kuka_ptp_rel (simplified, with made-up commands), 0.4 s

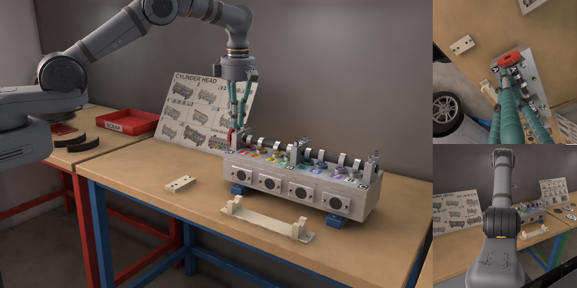R joints 32 -3 50 58 -25 85 -158, 611 -308 1020, 0 0 -100, 97 26 0, 12. Torso joints 822. Base. Camera -324 -922 1359, 76 56 -34, 59 -80 0

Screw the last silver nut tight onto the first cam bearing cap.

PTP_REL {A1 -0.01, A2 -0.01, A3 0.36, A4 0.78, A5 0.53, A6 -1.43, A7 0.56}
GRIP(6.0)
